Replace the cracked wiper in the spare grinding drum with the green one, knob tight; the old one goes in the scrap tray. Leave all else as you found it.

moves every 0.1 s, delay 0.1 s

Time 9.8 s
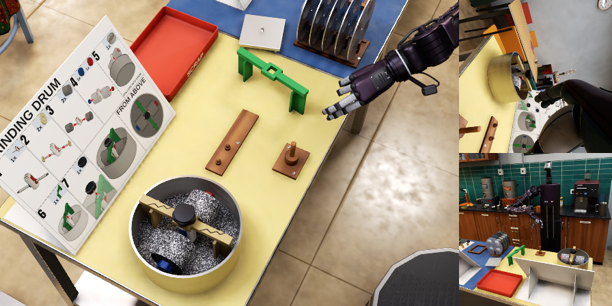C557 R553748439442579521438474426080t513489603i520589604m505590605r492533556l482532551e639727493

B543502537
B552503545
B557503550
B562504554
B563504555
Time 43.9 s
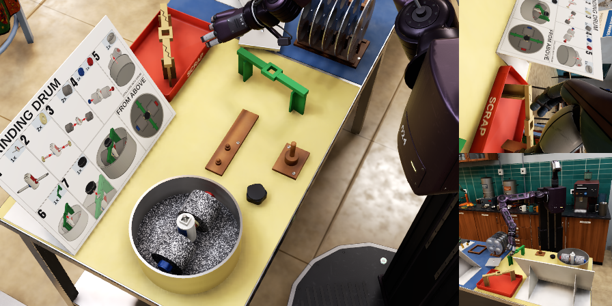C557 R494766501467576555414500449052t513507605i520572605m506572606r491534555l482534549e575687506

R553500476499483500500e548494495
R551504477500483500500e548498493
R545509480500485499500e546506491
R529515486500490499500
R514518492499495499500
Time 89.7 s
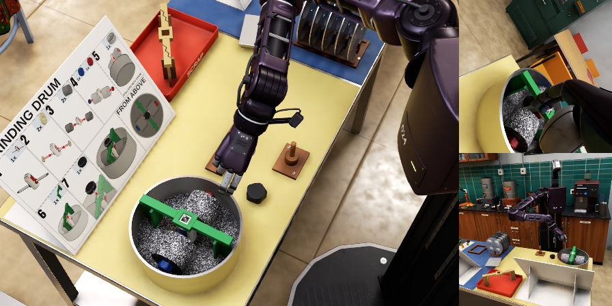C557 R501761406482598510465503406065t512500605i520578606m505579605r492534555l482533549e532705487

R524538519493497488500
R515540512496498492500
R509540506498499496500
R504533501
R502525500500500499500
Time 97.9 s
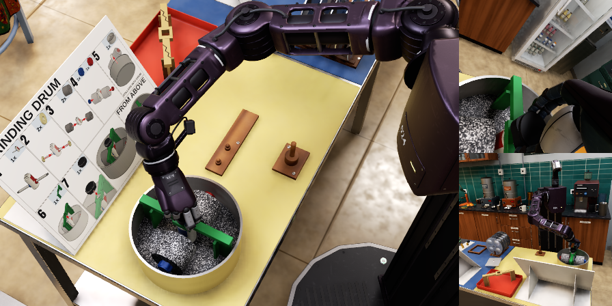C557 R475765386500600500549500413040t512511604i520563605m505564605r491536547l482535543e508708450

R498500499
R500501498t502524495
R501501498t502522496
R502501498
Rt501521496i499489498m501489496
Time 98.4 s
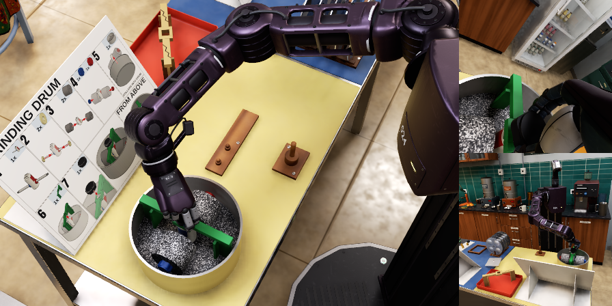C557 R475765386500600500549500413040t513511605i520564605m505564606r491536547l482535543e508708449

Ri499490498m501489497
hold
hold
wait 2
R502499500
hold
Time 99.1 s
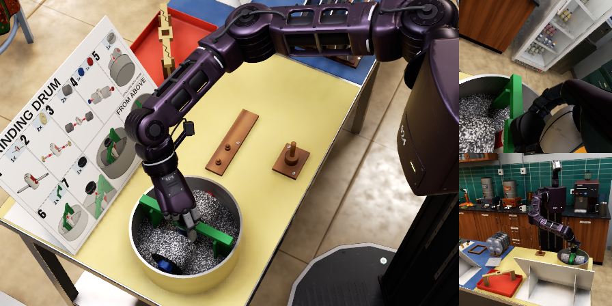C557 R475765386500600500549500413040t513511605i520564605m506564606r491536547l482535543e508708449

hold
hold
R501501499
R501503499500502500500
R501503499500513500500
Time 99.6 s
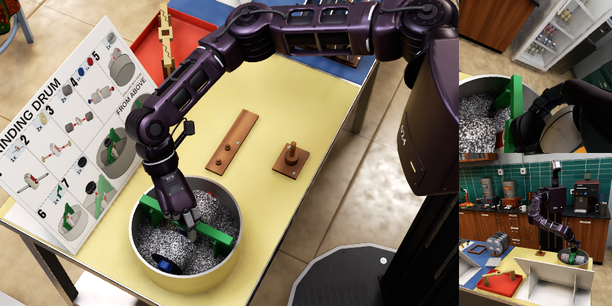C557 R475765386500600500549500413040t513511605i520564605m506564606r491536547l482535543e508709449

R501501499500525500500e506496521
R501500499500532500500
R501500499500533500500
R500501499500532500500
R500501499500530500500
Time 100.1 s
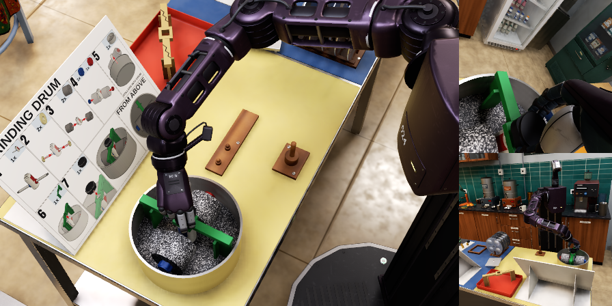C557 R475766386500600500513500401040t512511604i520564605m506564605r491536547l482535543e511707458

R500501499500529500500
R500501499500529500500
R500501500500529500500t503522496
R501501500500528500500
R501501500501528500500
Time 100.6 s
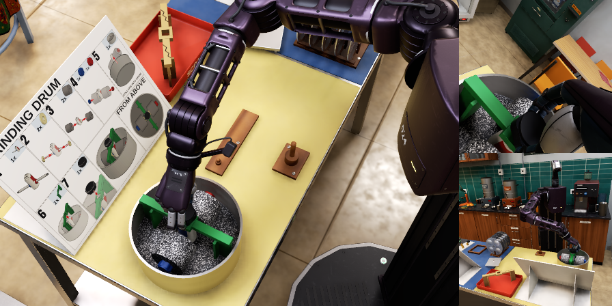C557 R475766386500600500464500407040t512511604i520564605m506564605r491536547l482535543e513704464

R501501500501528500500
R501501500500528500500
R500501500500529500500t504523495i499490498m499488496
R500501500500532500500e500513492
R500501500501532500500
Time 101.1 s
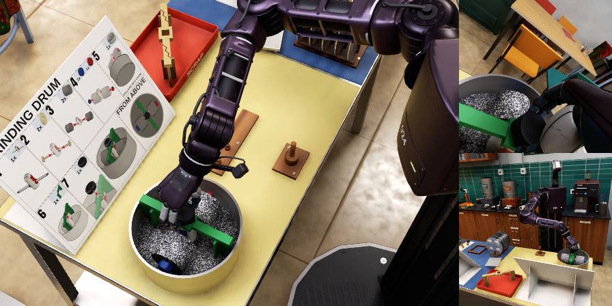C557 R475766386500600500425500433040t512511604i520564605m506564605r491536547l482535543e514708464

R501501499501523500500t502525495i498488498m500487497
Rt502526494m500487496
hold
Rt503525495
hold
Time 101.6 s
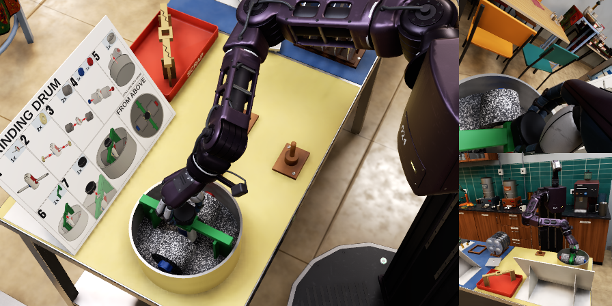C557 R475766386500600500409500459040t513511604i520564605m505564605r491536547l482535543e514711461

Rt501512498i499494499m500494498
R501500499t500501500i500501500m500500501
R501498499t500498500i500502500m500502500
R501497499t500496500i500504500m500504500
R498496492500498500500t500491500i500510500m500510500r500500501l500500501
R492496478500495501500i500510500r500500503l500500503
R485498470500492501500t500496500i500506500m500506500r500499504l500499503
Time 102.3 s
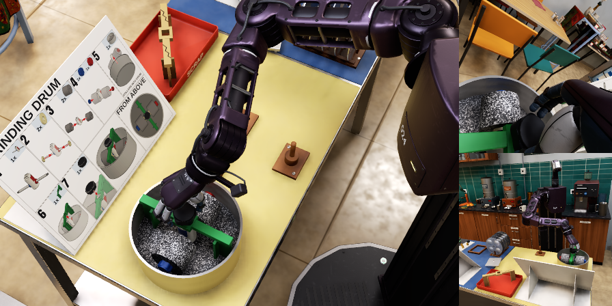C557 R474765384500600500409500458056t513504605i520572605m505572606r491536548l481535544e513711460

R480499472500491500500t500501500r500498506l501498505
R477499483500490500500t499506500l501498503
R475500495500490500500t497508501r500499503l501499502
R478500507500490501500t495508500l500500501
R484500516500491501500t493505500r500500501l500500501e500490509
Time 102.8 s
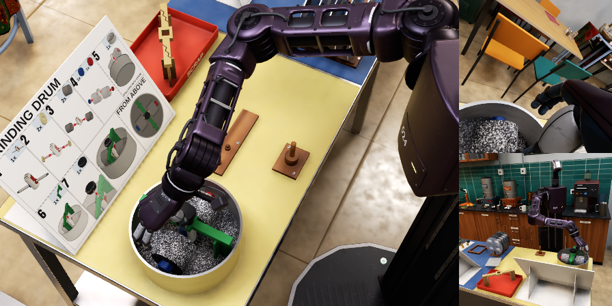C557 R464765375501600500417501444060t518503605i520576605m505576605r492534554l482533549e509710450

R495500521500490501500t494502500r500500501l500500501
R506499521500490500500t497499500
R517499516500490500500t499496500
R524499509500491500500t501495500
R528501499500491500500t504492500
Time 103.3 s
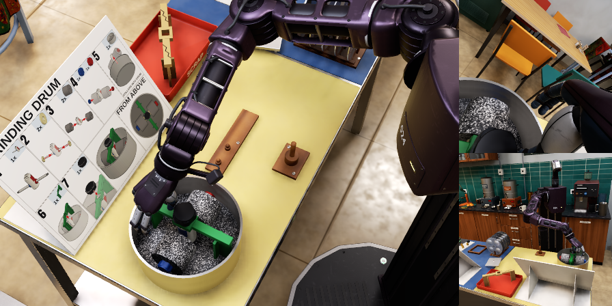C557 R464765384500600500427500431053t507510604i520576605m505576605r492534555l482533550e511706458

R528500488500490499500t507492500
R523500478500490499500t510495500
R514500471500490500500t513501501
R503499468499491500500t513506501
R490499471500491500500t506510501
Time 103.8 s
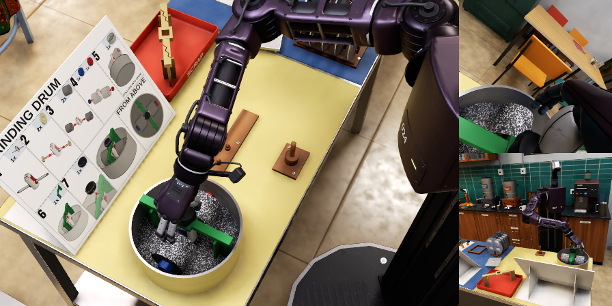C557 R474765378500600500440500420068t516495604i520576605m505576605r492534555l482533550e511707459

R482500482500491500500t500509500
R480501495500490500500t498506500
R482499506499491500500t495501500
R487499514500491501500t495499500
R496500520500491501500t494496500e503496512
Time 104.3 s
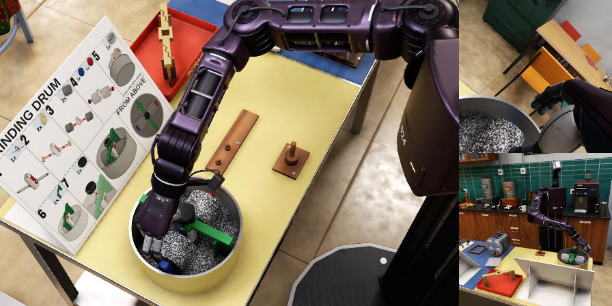C557 R466765373500600500453500412056t517507604i520576605m505576605r492534555l482533550e508706450

R506501523500490500500t495494500
R517501520500490500500t496490500
R526501514500490500500t500488500
R530500503501491499500t504489500
R531500491501491499500t509493500
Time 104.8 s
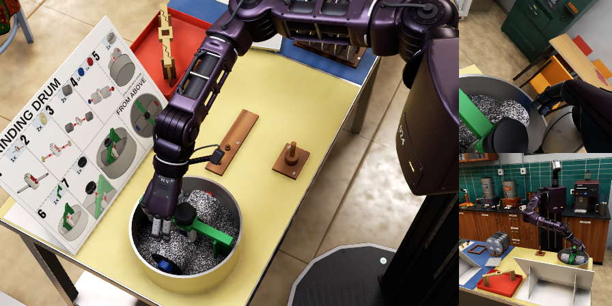C557 R470765382499600499468499405062t504501604i520576605m505576605r492534555l482533550e510704458

R525500480500490499500t510499501
R516500473500490500500t510504501
R504500471500490500500t506508501
R493500474500491500500t501510501
R485500484500491500500t497510501
